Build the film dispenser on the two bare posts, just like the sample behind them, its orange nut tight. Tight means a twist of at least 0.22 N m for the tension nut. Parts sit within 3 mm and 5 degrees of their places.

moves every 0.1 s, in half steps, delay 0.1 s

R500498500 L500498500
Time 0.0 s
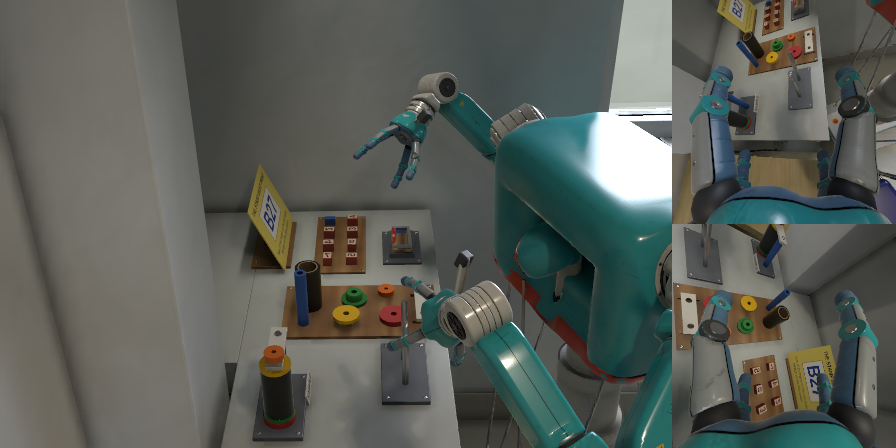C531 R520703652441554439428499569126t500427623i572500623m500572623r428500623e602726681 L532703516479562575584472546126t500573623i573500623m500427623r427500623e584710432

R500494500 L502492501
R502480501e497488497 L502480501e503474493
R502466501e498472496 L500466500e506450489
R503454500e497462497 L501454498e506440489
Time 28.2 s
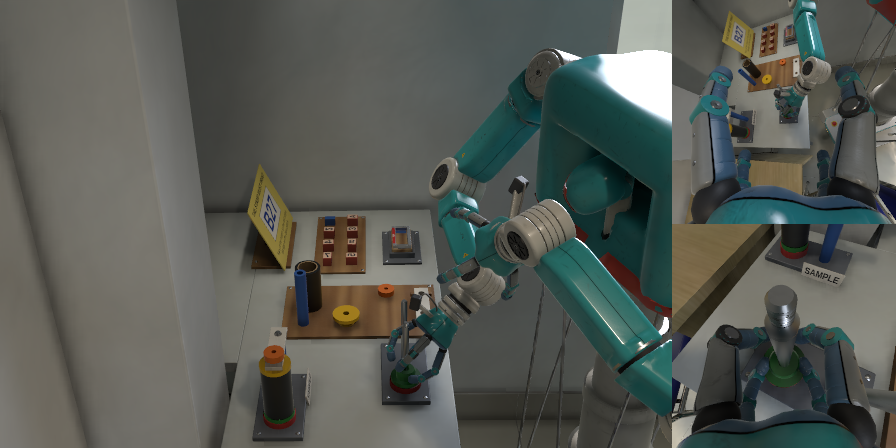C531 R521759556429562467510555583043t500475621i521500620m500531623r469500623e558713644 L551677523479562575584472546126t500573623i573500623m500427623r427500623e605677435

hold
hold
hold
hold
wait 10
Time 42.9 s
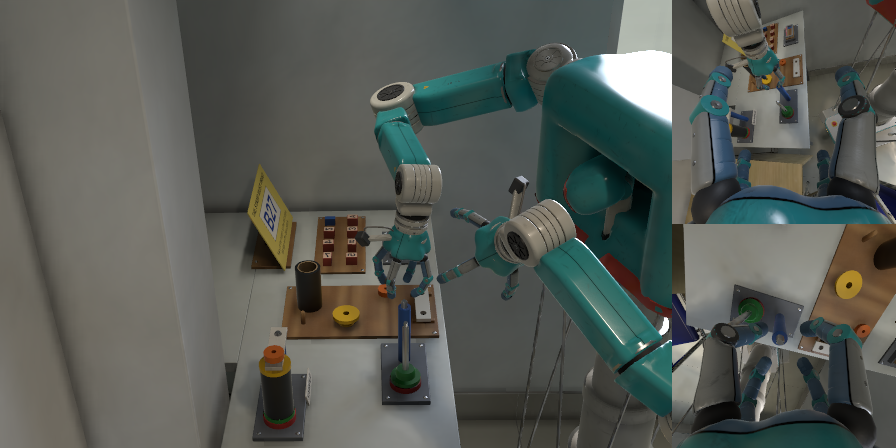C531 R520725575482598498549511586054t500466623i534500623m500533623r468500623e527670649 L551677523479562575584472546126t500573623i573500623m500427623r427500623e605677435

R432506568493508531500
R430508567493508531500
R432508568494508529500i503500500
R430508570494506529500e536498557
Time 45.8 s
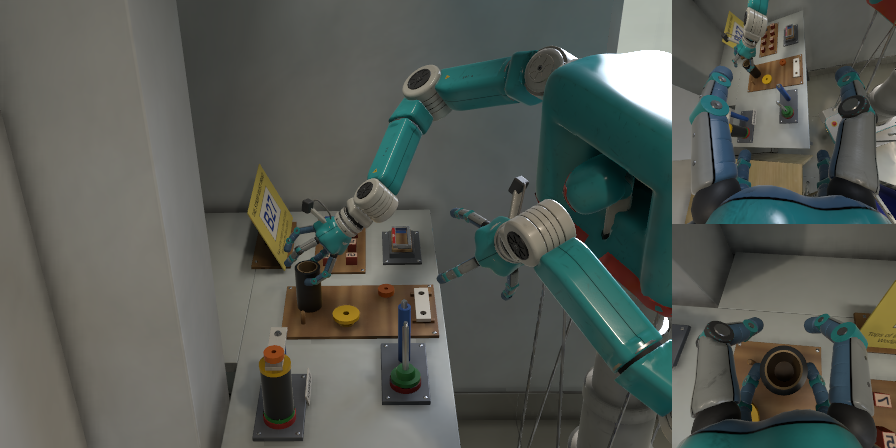C531 R472742621423563495540555573067t500463623i536500623m500544623r455500623e547675679 L551677523479562575584472546126t500573623i573500623m500427623r427500623e605677435

hold
Rt500501500
Rt500496501i507500502m500493500r508500500
R501494498i508500502m500492500r509500500
R508476491m500491500r511500500
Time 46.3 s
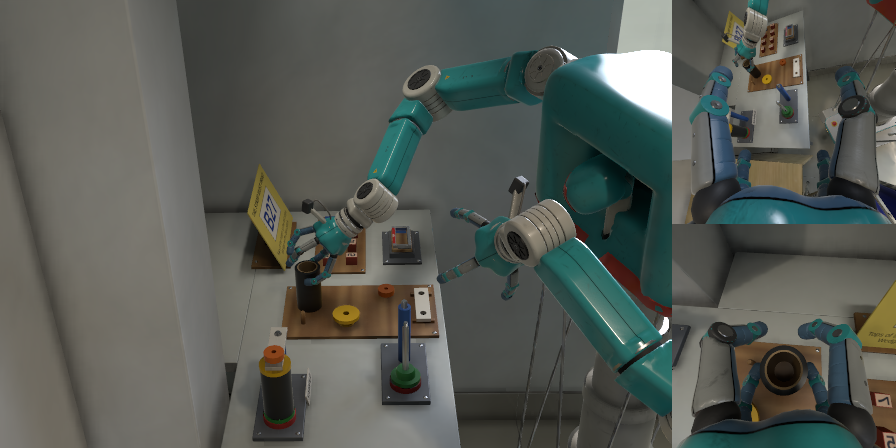C531 R472742621423563495540555573063t500467622i530500622m500543623r456500623e547675679 L551677523479562575584472546126t500573623i573500623m500427623r427500623e605677435

R516454480m500489500r513500500
R532440457500502500500m500487499r514500499
R547440435m500485498r515500498
R554442428m500484498r516500497
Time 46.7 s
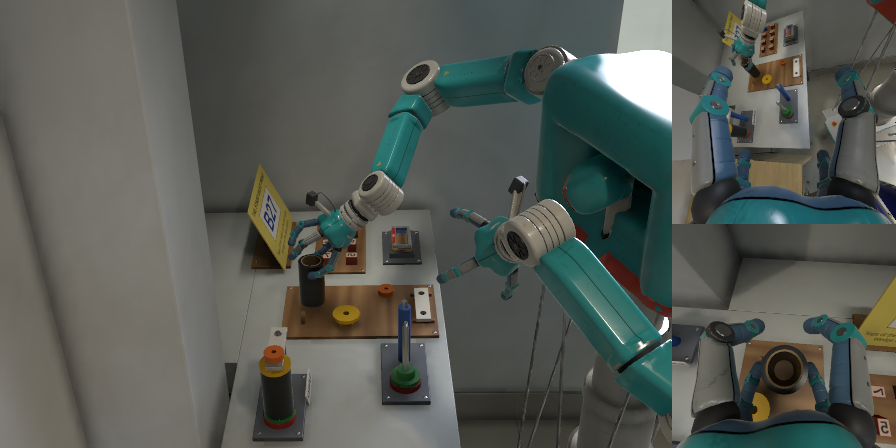C531 R476735616423563496541555573067t500464623i536500623m500544624r457500624e545673679 L551677523479562575584472546126t500573623i573500623m500427623r427500623e605677435

R554442428501502498500m500483497r517500497
R554442428m500482497r518500497
R556442425500500497500m500480497r519500496
R555444426m500479496r520500496
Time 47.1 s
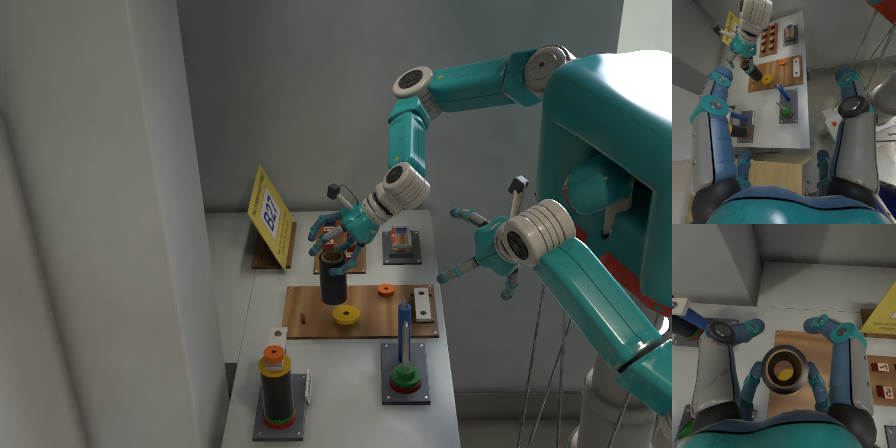C531 R488723600423564497542554573067t500464623i537500623m500544624r457500624e540674671 L551677523479562575584472546126t500573623i573500623m500427623r427500623e605677435

R555442426501502498500m500478496r521500495
R554442428m500477495r522500495
R553444425m500476495r523500495
R556452422498502499500m500474494r523500494e474518402
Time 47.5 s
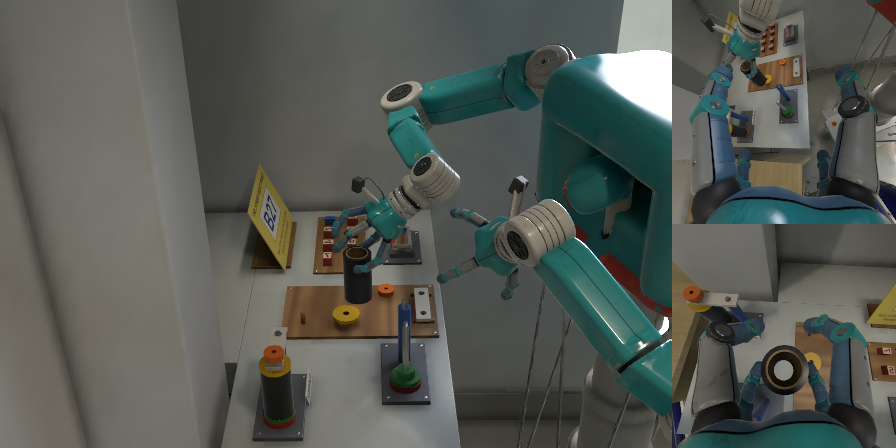C531 R500711583424565498544553573067t500464623i537500623m500544624r458500624e532676657 L551677523479562575584472546126t500573623i573500623m500427623r427500623e605677435

R559462421500502497500m500473494r524500494e482520392
R560476420m500472493r525500493e476484390
R556490425m500471492r526500493e469438392
R541496446500502500500m500470492r527500493e477436417
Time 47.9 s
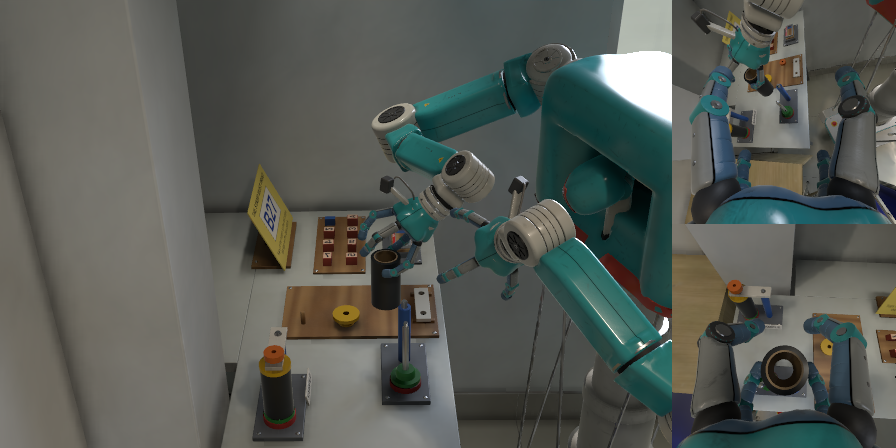C531 R512703566425566498545553572066t500464623i537500623m500543624r458500624e527677634 L551677523479562575584472546126t500573623i573500623m500427623r427500623e605677435

R526498467m500469491e490460446
R514500486m500468491r528500492
Rm500468490r529500491
Rm500467490r530500491
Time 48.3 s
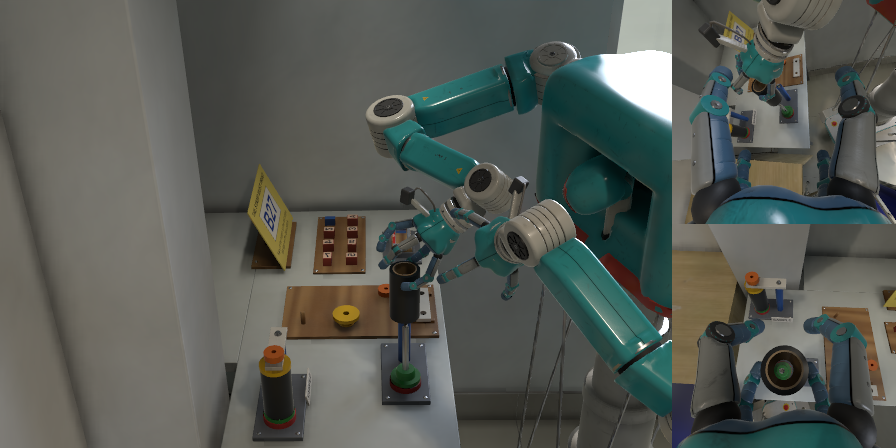C531 R519703557425566499546553571066t500464623i537500623m500543624r458500624e524668621 L551677523479562575584472546126t500573623i573500623m500427623r427500623e605677435

Rm500466489r531500490
Rm500465488r532500490
Rm500464488
Rr533500489
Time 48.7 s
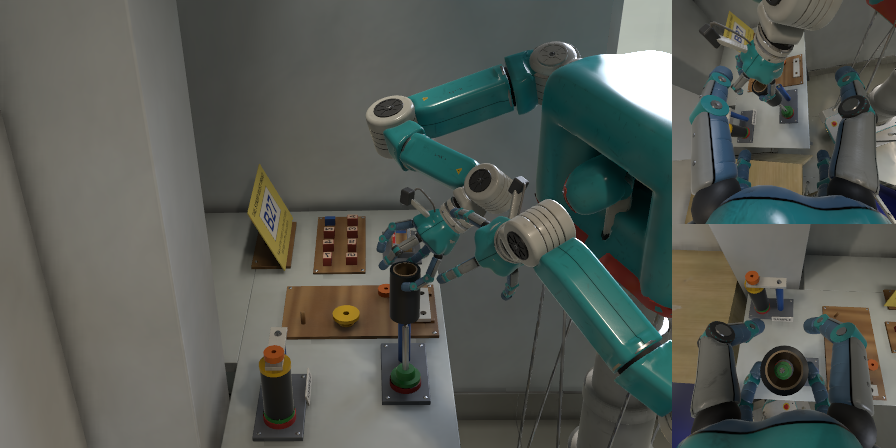C531 R519704557425567499546553571065t500464623i537500623m500542623r458500623e524668621 L551677523479562575584472546126t500573623i573500623m500427623r427500623e605677435

Rm500463487r534500488
R503500500m500462486r535500488
R503516500503500500500m500461486e499494494
R504534498m500460485r536500487e498488490
R503550497503500500500r537500486e497486485
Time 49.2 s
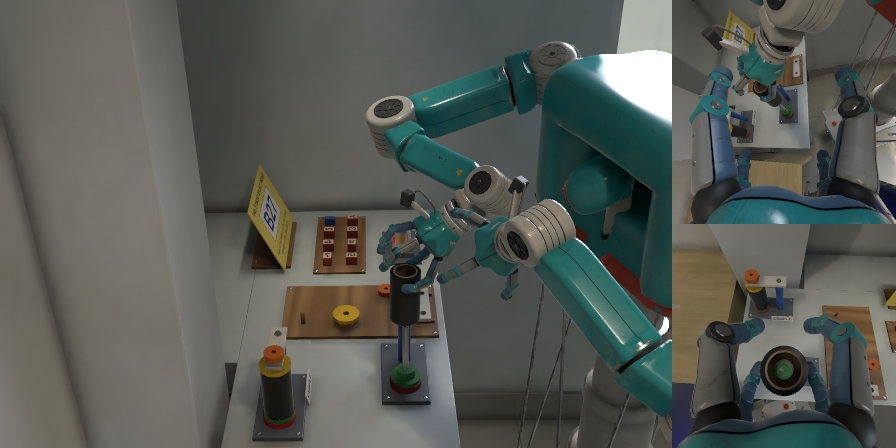C531 R519705557426567499546552572065t500464623i537500623m500542623r458500623e524667620 L551677523479562575584472546126t500573623i573500623m500427623r427500623e605677435

R503562500503500500500m500460484r538500486e498486480
R502574501r539500485e504504483
R502582501e509526489
R504576501r540500484e513538490
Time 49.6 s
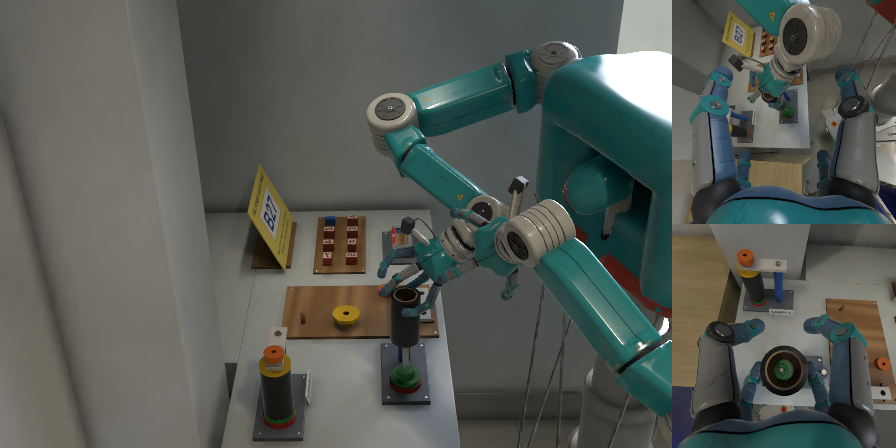C531 R519719556425567500546551573065t500464623i537500623m500542623r458500623e524666617 L551677523479562575584472546126t500573623i573500623m500427623r427500623e605677435

R504558501e511536499
R504540501e508526499
R502526501
R500520500
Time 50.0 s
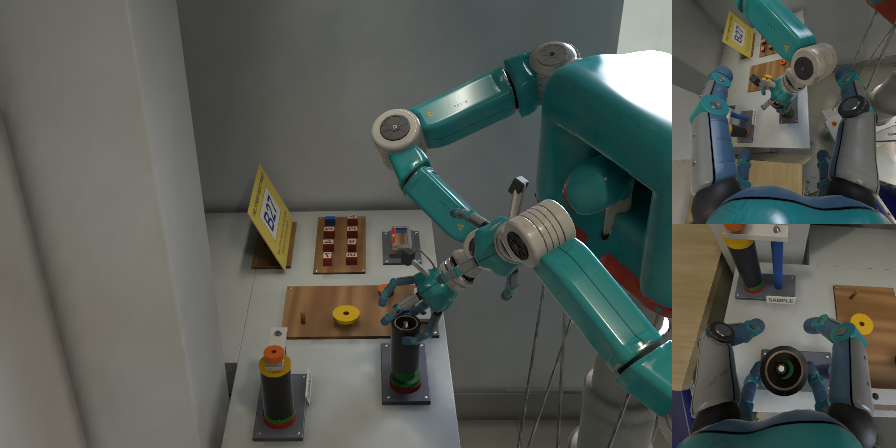C531 R519734557426567500546551573065t500464623i537500623m500542623r458500623e526673615 L551677523479562575584472546126t500573623i573500623m500427623r427500623e605677435

R504526501m500459485
R502524501r539500485
hold
hold
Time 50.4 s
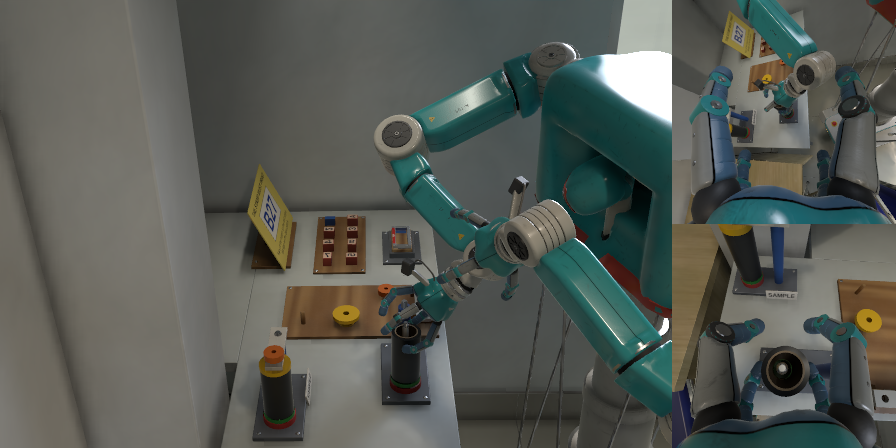C531 R519738556426567500546551573066t500464623i537500623m500543623r460500623e527675615 L551677523479562575584472546126t500573623i573500623m500427623r427500623e605677435

R503498503
hold
hold
hold
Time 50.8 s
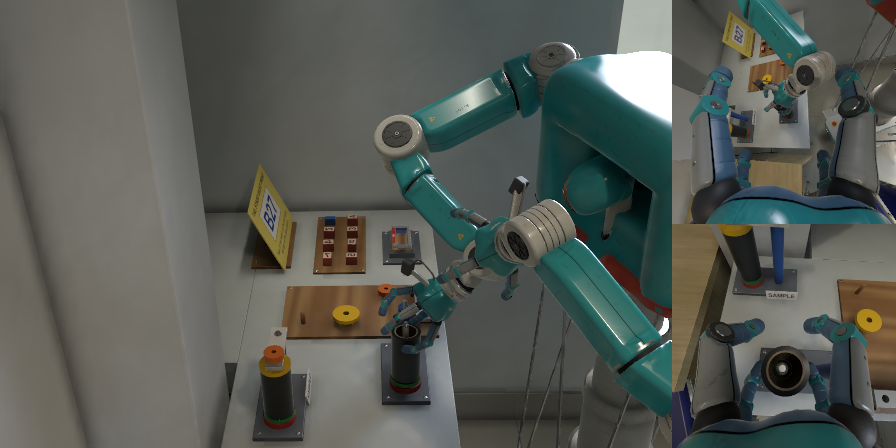C531 R519738556426567500546551573066t500464623i537500623m500543623r460500623e527675615 L551677523479562575584472546126t500573623i573500623m500427623r427500623e605677435

Rt500494500i506500500m500463487r534500488
R502496501t500485500i515500500m500470491r526500493
Rt500478500i522500500m500479497r517500498
Rt500478500i523500500m500487501r508500502
Rm500491502r504500503
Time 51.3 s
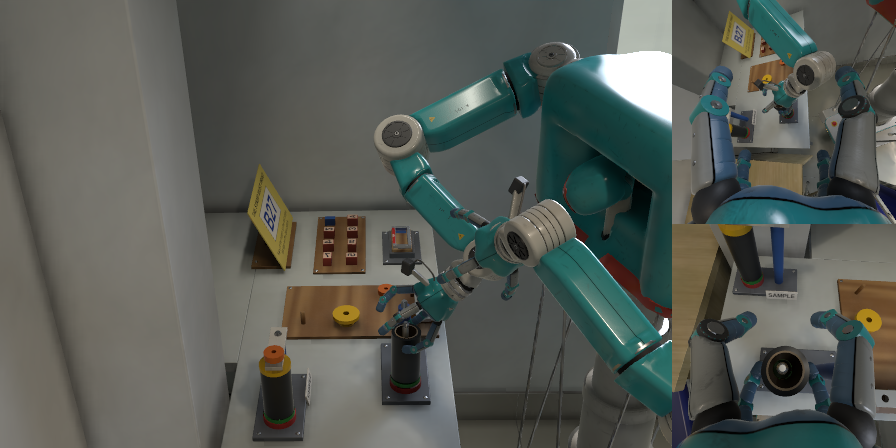C531 R519738556426567500546551573080t500450623i549500624m500544623r459500623e527675615 L551677523479562575584472546126t500573623i573500623m500427623r427500623e605677435

Rm500495502r501500503
R500498503m500499502r497500502
R500498503m500503501r494500501
R500494503m500507500r491500500
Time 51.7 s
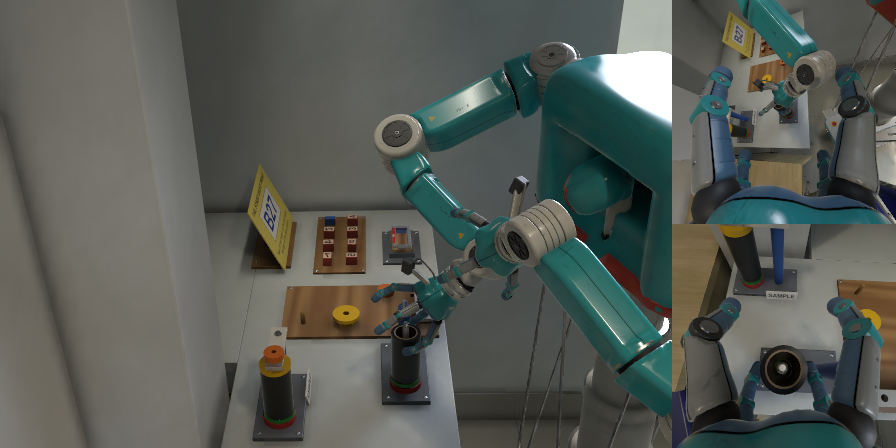C531 R519737556426567500546551573095t500436623i564500623m500544627r454500627e527675615 L551677523479562575584472546126t500573623i573500623m500427623r427500623e605677435

R502488501m500512499r489500499
R502468501m500516497r488500498
R500446500t500507501i496500500m500507497r493500497
R497424507500498503500t500509500m500504497r502500497
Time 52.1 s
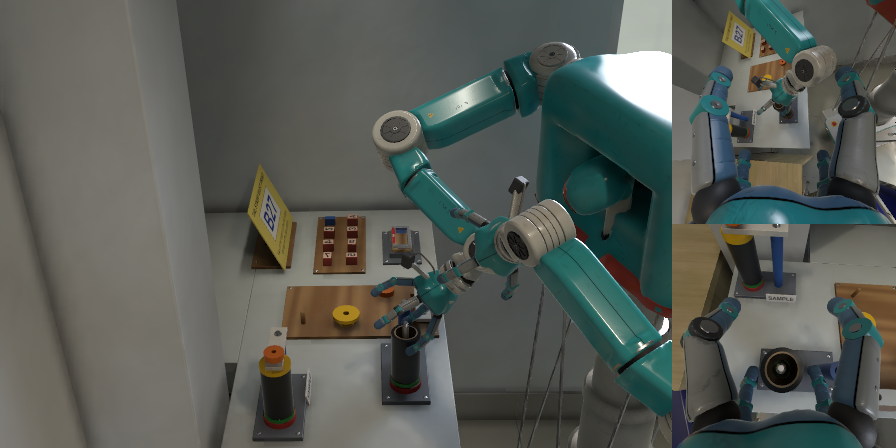C531 R519733557426567500546551573108t500436623i564500623m500557625r442500626e526673616 L551677523479562575584472546126t500573623i573500623m500427623r427500623e605677435

R490414518499496504500i496500500m500500499r504500498
R475436547i496500500m500498500r501500499
R461470574500498503500i496500500m500497500r500500499
R455492587500498503500i496500500
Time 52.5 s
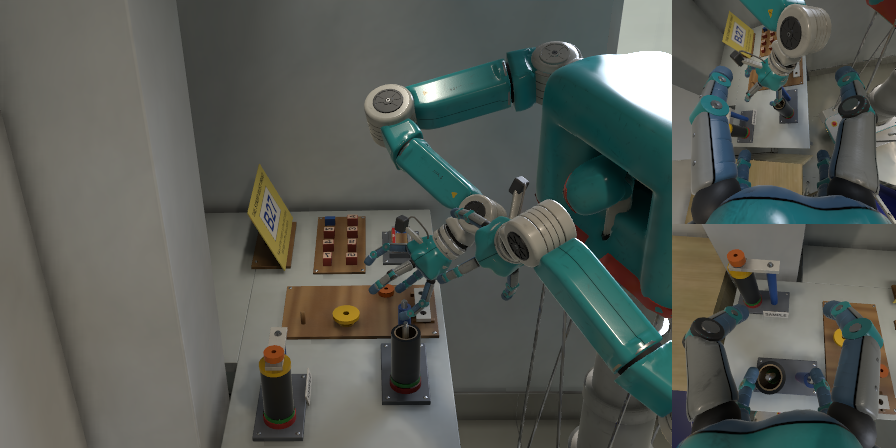C531 R515719564424565498543552573099t500445623i559500623m500557624r444500624e523663622 L551677523479562575584472546126t500573623i573500623m500427623r427500623e605677435

R457504588499498502500i496500500m500497500r505500500
R456520586497496503500t500505501i490500501m500491501r511500501
R459534580t500501500i498500500m500498500r503500500
R464550573499498502500t500499500i501500500m500502500r496500500
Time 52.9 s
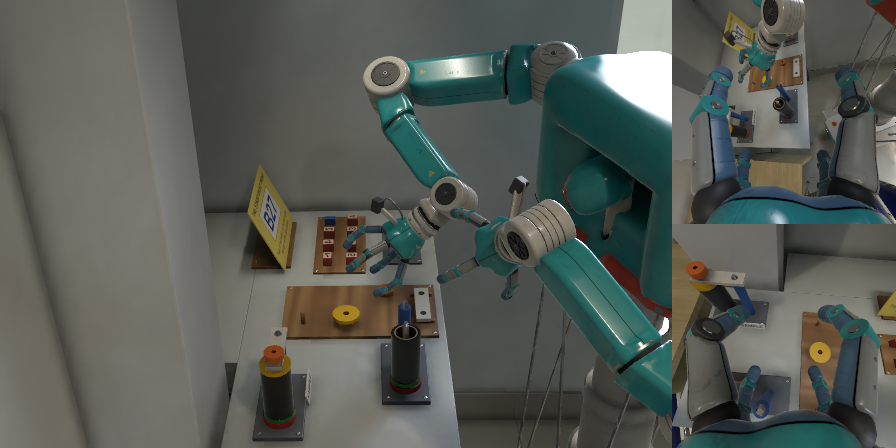C531 R505721583423563496540554574091t500447624i552500624m500551624r450500624e523657644 L551677523479562575584472546126t500573623i573500623m500427623r427500623e605677435

R468564564499498502500m500505499
R472574557499496504500
R474580551
R478578546499498502500
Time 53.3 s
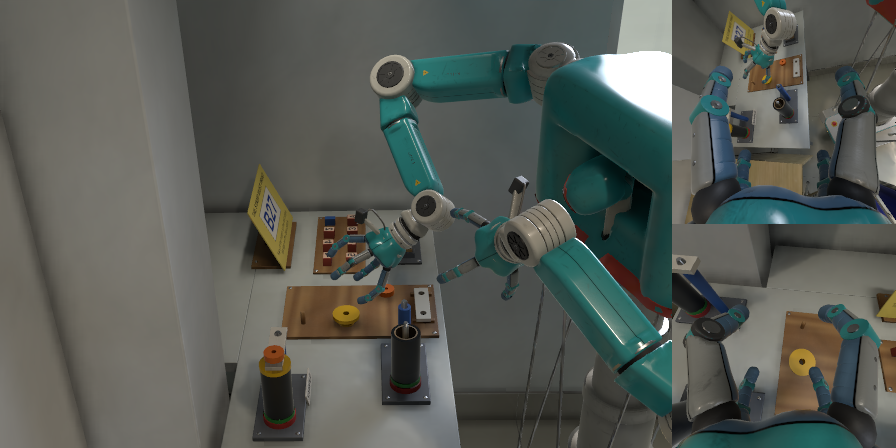C531 R497737597422562494537555575097t500445623i555500624m500555623r445500623e528661657 L551677523479562575584472546126t500573623i573500623m500427623r427500623e605677435

R480572543497498503500
R486550533
R492532519499498502500
R497514507
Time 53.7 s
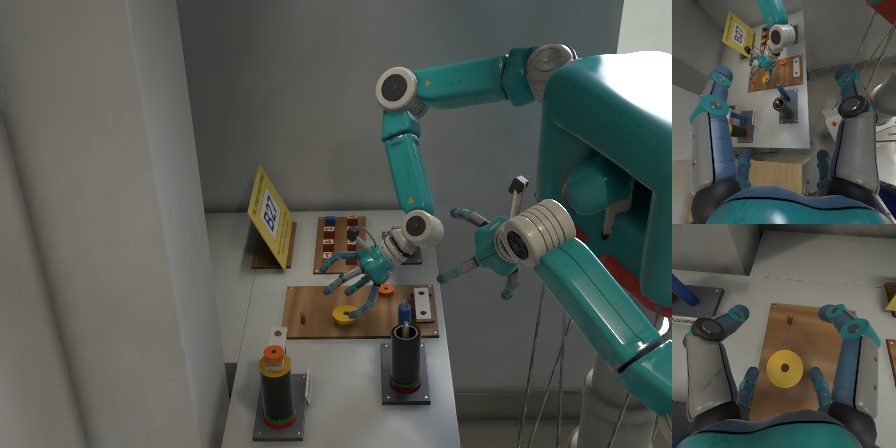C531 R493750605421560492536556575097t500445623i555500624m500556623r445500623e531668661 L551677523479562575584472546126t500573623i573500623m500427623r427500623e605677435

hold
hold
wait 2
R498510499
R495524496
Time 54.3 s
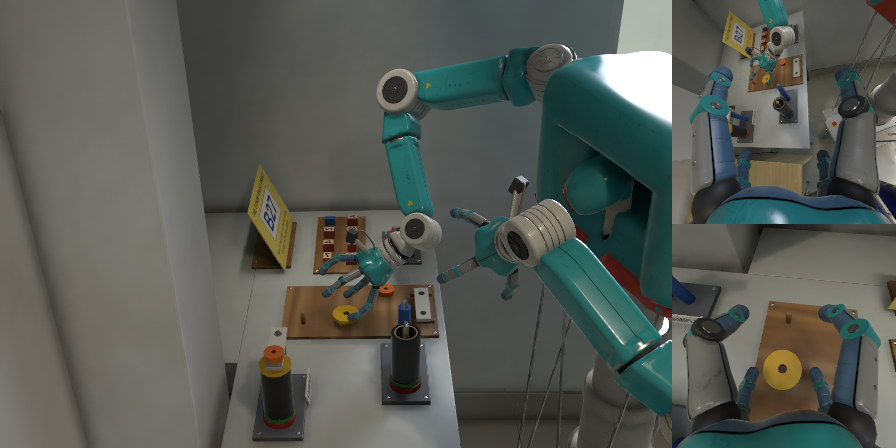C531 R492752605421560492535556575097t500445623i555500624m500556623r445500623e532669661 L551677523479562575584472546126t500573623i573500623m500427623r427500623e605677435

R498528496
R501522498t500506500i497500500m500496500r503500500
R502512501t500514500i489500500m500488500r511500500
R502506501m500488500r511500500
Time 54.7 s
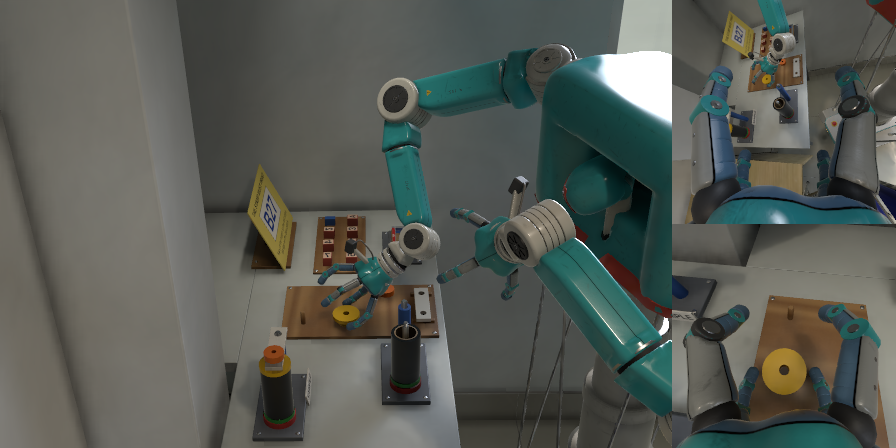C531 R492758605421560492535556575096t500446623i554500624m500555623r445500623e532673659 L551677523479562575584472546126t500573623i573500623m500427623r427500623e605677435

Rt500507500i489500500m500488500r511500500
R501500498t500503500i495500500m500499500r506500500
R500500500t500502500i495500500m500501500r499500500
R502500501t500504500i495500500
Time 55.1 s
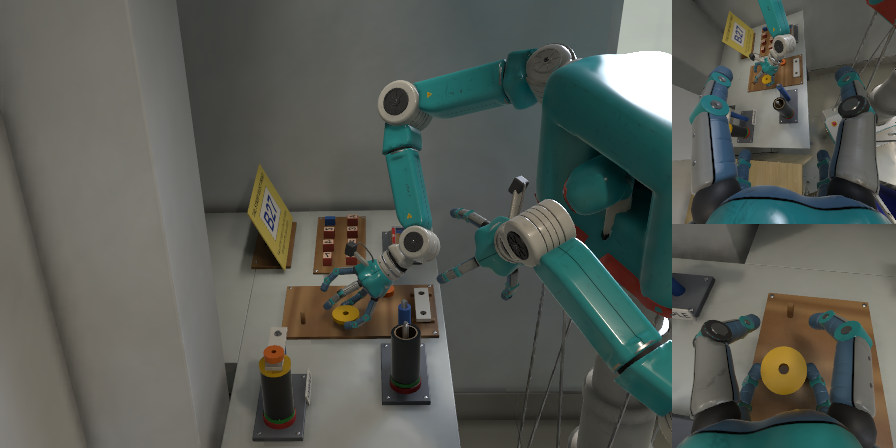C531 R491759605421560492535556575074t500458623i543500624m500545623r454500624e532674658 L551677523479562575584472546126t500573623i573500623m500427623r427500623e605677435

R502500501t500503499i495500499m500494499r505500499
Rt500505499i491500498m500488499r512500499
Rt500506498i490500497m500486498r514500498
Rt500505499i492500498
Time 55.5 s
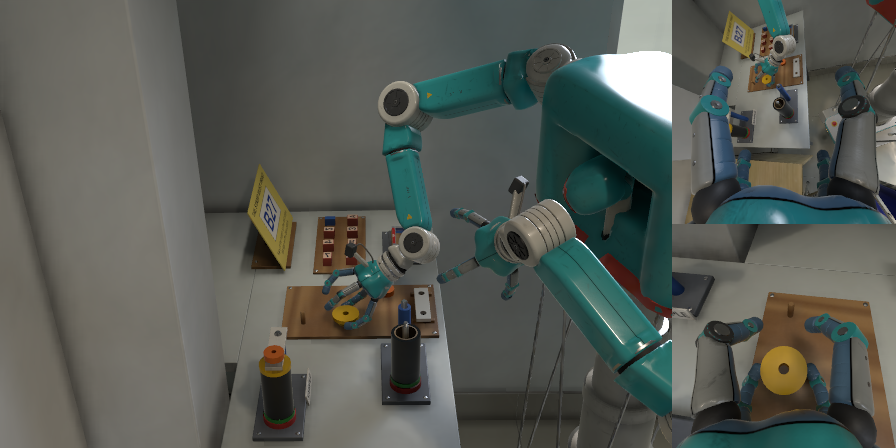C531 R491759605421560492535556575069t500462623i537500623m500545623r455500623e532674658 L551677523479562575584472546126t500573623i573500623m500427623r427500623e605677435

hold
Ri499500500
R503494500t500495501i508500502m500493500r508500500
R504474495m500491500r509500500
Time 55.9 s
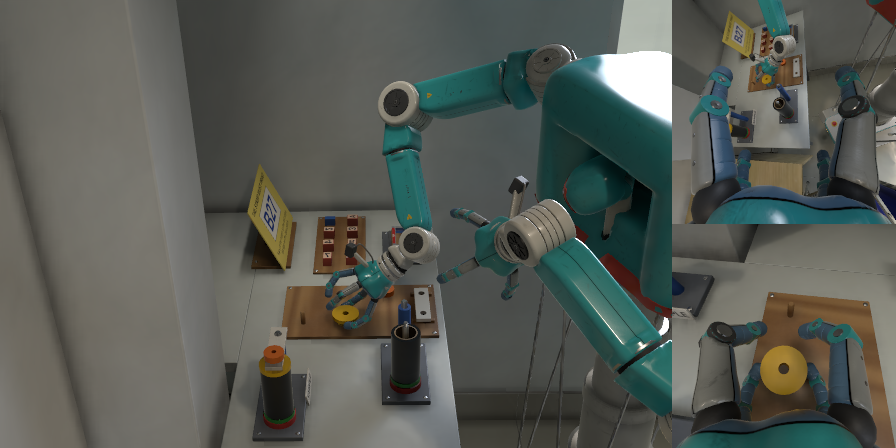C531 R491759605421560492535556575064t500467622i529500621m500544623r455500623e532674658 L551677523479562575584472546126t500573623i573500623m500427623r427500623e605677435

R506450489t500496501m500490500r511500500
R513428477500502497500m500488500r513500500
R521414465500504497500m500487500r514500499
R525410456501504498500m500486499r515500498
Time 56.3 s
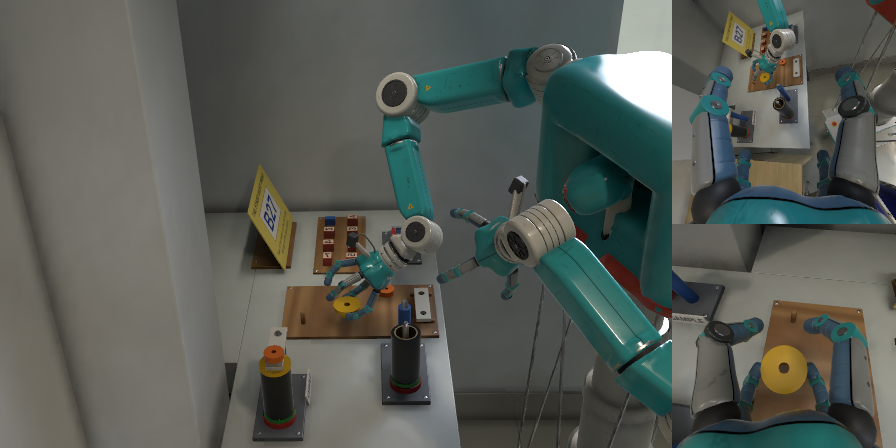C531 R493750602421561492536556574069t500462623i537500623m500544624r456500624e531669659 L551677523479562575584472546126t500573623i573500623m500427623r427500623e605677435

R527414455501504498500m500484498r516500497
R529418449501504498500m500483497r517500497
R532426441m500482497r517500497
R538438431500502497500m500481496r518500496
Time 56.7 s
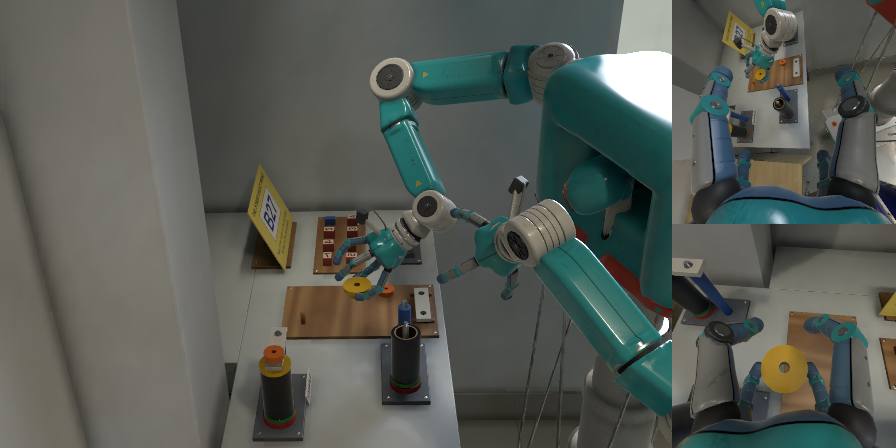C531 R499731592422562495539555574069t500462623i537500623m500544624r457500624e527661655 L551677523479562575584472546126t500573623i573500623m500427623r427500623e605677435

R545452423500504497500m500480496r519500496
R548466418501504498500m500479496r520500496
R548476415501504498500m500478495r521500495
R547486417m500477495r522500495
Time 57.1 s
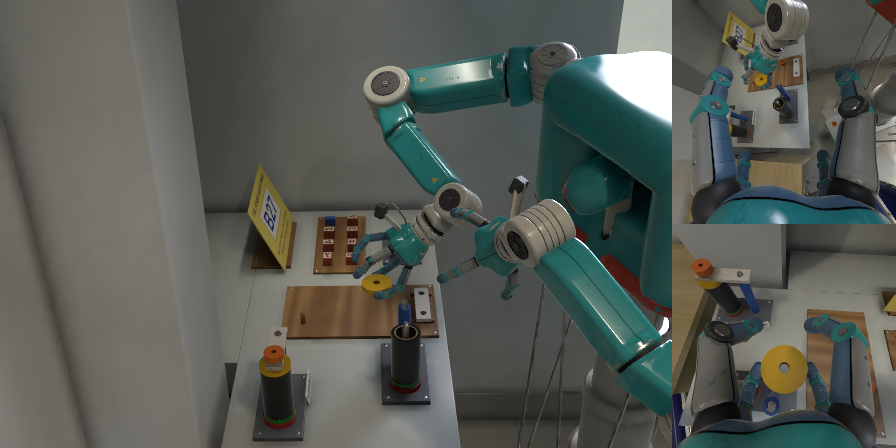C531 R509721575423564497542554573068t500462623i537500623m500544624r456500624e523661639 L551677523479562575584472546126t500573623i573500623m500427623r427500623e605677435

R545496423501502498500m500476494r523500494
R534500442m500475494r524500494
R522500466498502499500m500474493r525500494
R511498486m500473493r526500493
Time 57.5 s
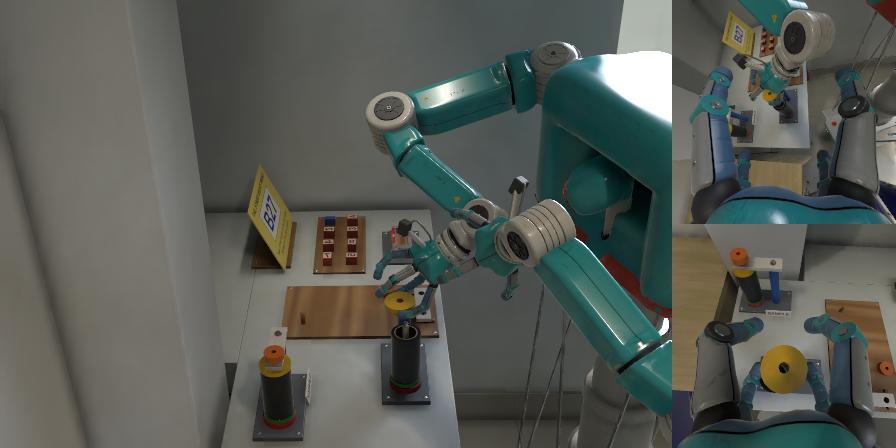C531 R518720559424565499544553572068t500462623i537500623m500543624r456500623e524666620 L551677523479562575584472546126t500573623i573500623m500427623r427500623e605677435

Rr527500493
Rm500472492r528500493
Rm500471492r529500492
Rm500470491r530500492
Rm500469491r531500491
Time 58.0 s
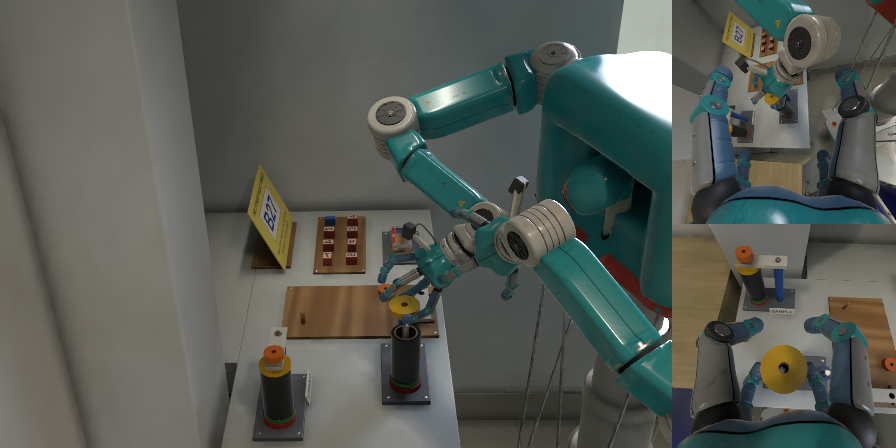C531 R519720557424565499545554572067t500462623i537500623m500543623r457500623e524667618 L551677523479562575584472546126t500573623i573500623m500427623r427500623e605677435

Rr532500491
Rm500468490r533500490
R502500501m500467490r534500490
R503506500m500466489r535500489
R506512499r536500489
R506516499m500465488r536500488
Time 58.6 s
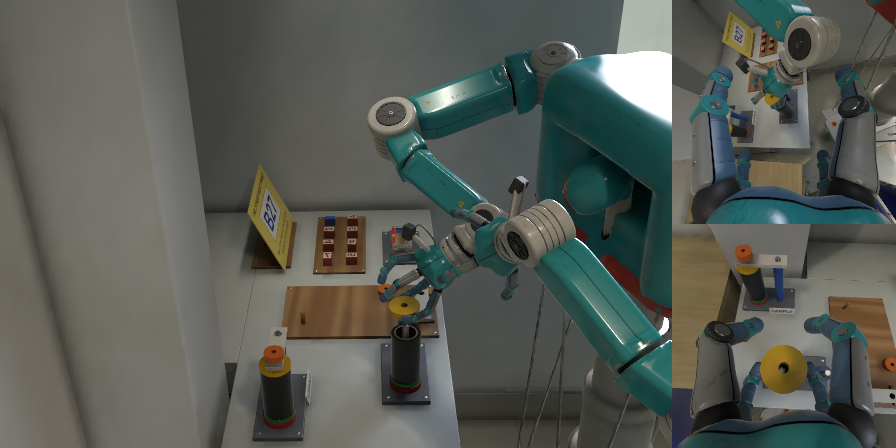C531 R519721557424565499545554572067t500462623i537500623m500543623r457500623e524668618 L551677523479562575584472546126t500573623i573500623m500427623r427500623e605677435

R503518500m500464488r537500488
R503518500m500463487r538500487
R502520501r539500487
R502520501m500462486r540500486
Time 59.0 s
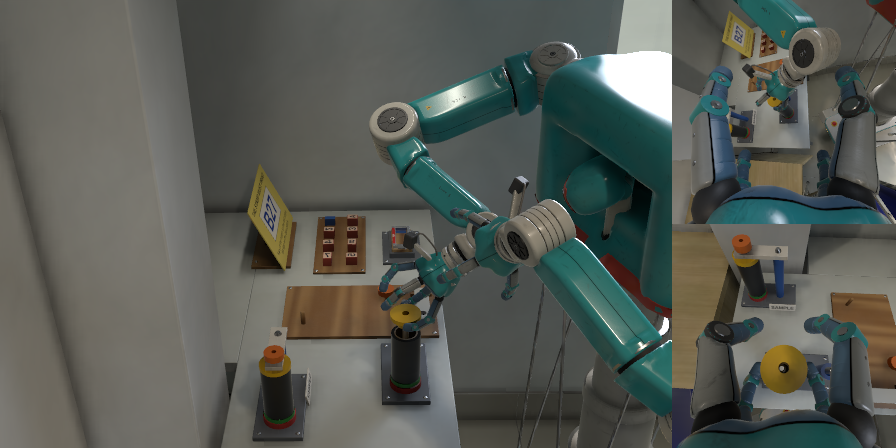C531 R519726557424565499545553572067t500462623i537500623m500543623r457500623e525670617 L551677523479562575584472546126t500573623i573500623m500427623r427500623e605677435

R502524504m500461486
R501524506r541500485
R502522504m500460485
R502520504
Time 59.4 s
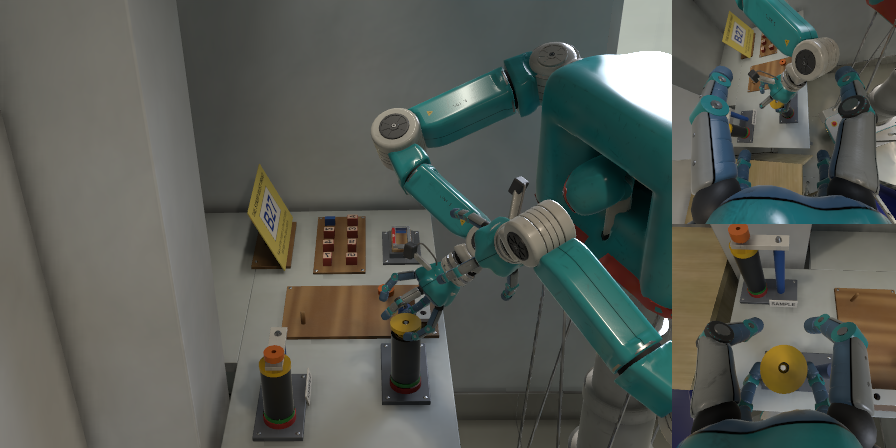C531 R519730556424565498545554571067t500462623i537500623m500542623r457500623e526673617 L551677523479562575584472546126t500573623i573500623m500427623r427500623e605677435

R502518504
R502510504
hold
hold
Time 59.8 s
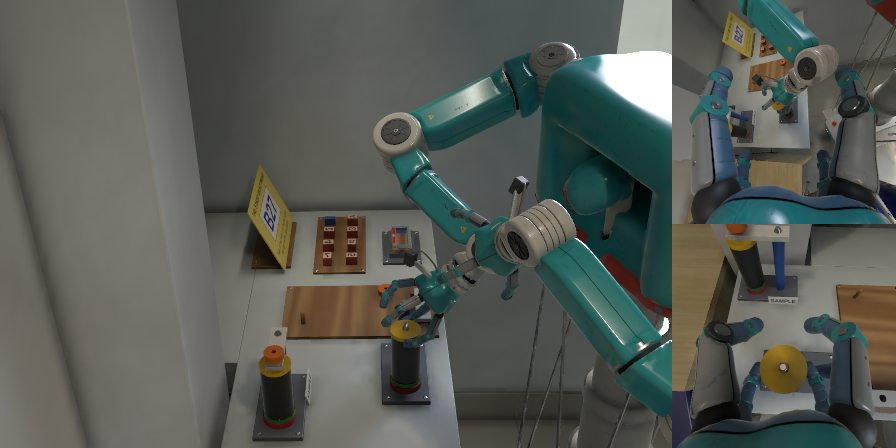C531 R519734556424565498545554571066t500462623i537500623m500542623r457500623e527675616 L551677523479562575584472546126t500573623i573500623m500427623r427500623e605677435

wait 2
R502502504t500490500i511500500m500469490r533500490
Rt500481500i519500500m500477495r524500495
Rt500475500i526500500m500488501r514500501
R502500504i520500500m500493503r510500503
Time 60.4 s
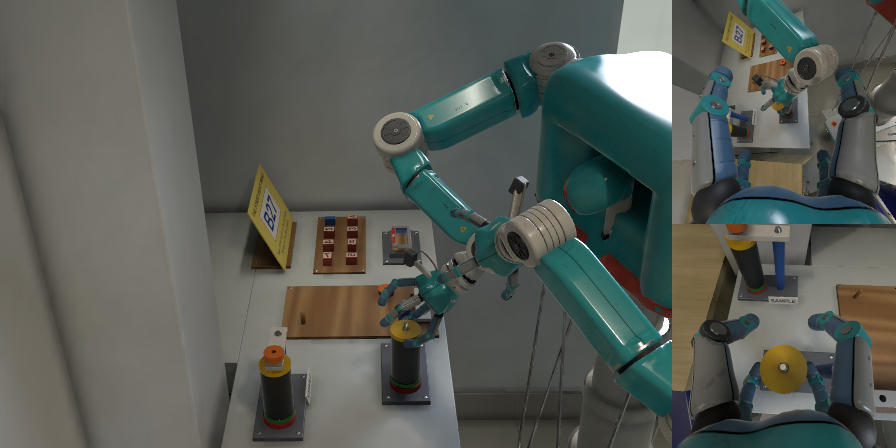C531 R519734556424565498545554571076t500453623i546500623m500542623r456500623e527675616 L551677523479562575584472546126t500573623i573500623m500427623r427500623e605677435

Rt500490500m500497504r506500503
Rm500501503r502500502
Rm500505501r499500501
Rm500509500r495500501
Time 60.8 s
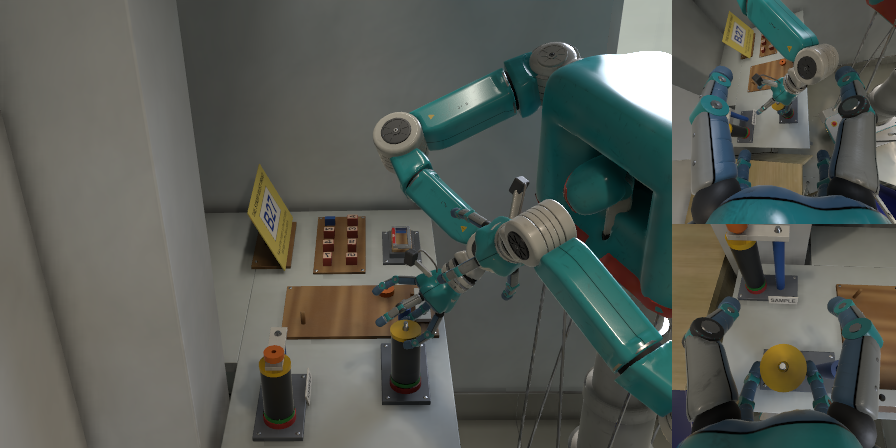C531 R520734556424565498545554571096t500435623i565500623m500544627r454500627e527674616 L551677523479562575584472546126t500573623i573500623m500427623r427500623e605677435

R500494503m500513498r492500499
R503488503m500516497r489500499
R512472504500500497500m500514496r488500497
R524458512501500493500r489500497
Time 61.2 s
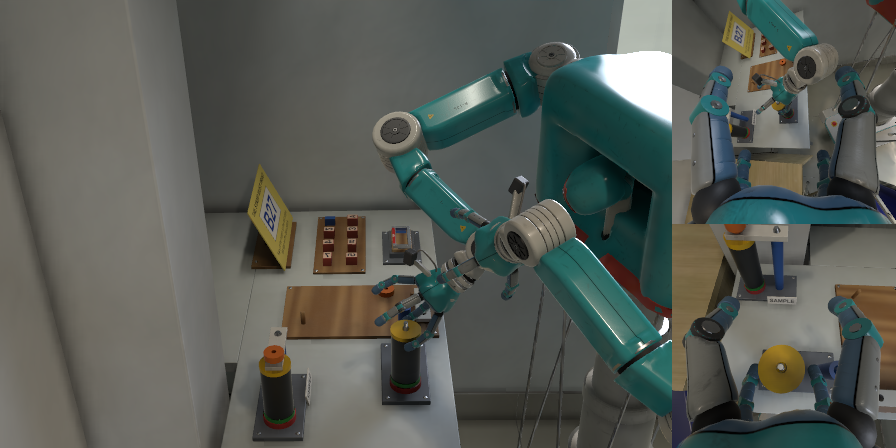C531 R520733557424565499545553572108t500434623i565500623m500556626r447500627e527674617 L551677523479562575584472546126t500573623i573500623m500427623r427500623e605677435

R544450528500500484500r492500497e489474520
R557452547500500474500t500507500i496500500m500498499r498500498e484452526
R547476566500502469500t500515500i489500500m500489500r509500499e480436543
R527506578499502466500i489500500m500489500r511500500e488454575
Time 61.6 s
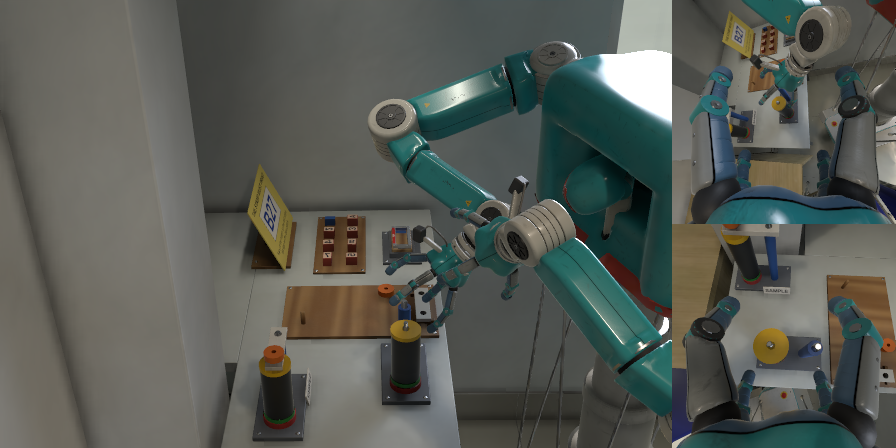C531 R528724563433574498551548572115t500436624i565500623m500564623r437500624e524667621 L551677523479562575584472546126t500573623i573500623m500427623r427500623e605677435

R511528588501502467500i489500500m500489500r511500500
R502538589500502469500i489500500m500489500r511500500
R499544587498502470500t500502500i489500500m500489500r511500500e524500620
R500548585500502469500t500504500i489500500m500488500r511500500e533500615
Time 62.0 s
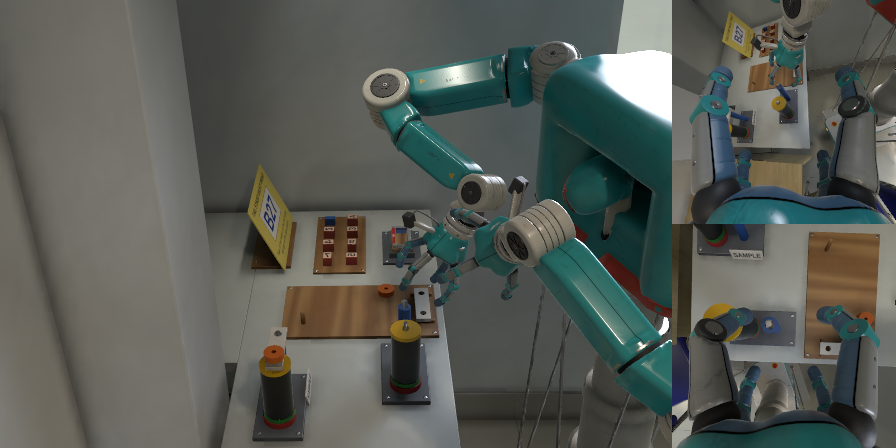C531 R532729581452588499562535571088t500449624i551500623m500551623r450500623e523660641 L551677523479562575584472546126t500573623i573500623m500427623r427500623e605677435

R503552582500502469500t500507500i489500500m500490500r510500500
R505556576498502470500t500508500i495500500m500495500r505500500
R510564573498502470500t500508500i495500500m500496500r504500500
R513566567500500472500t500501499i495500499m500495499r505500499
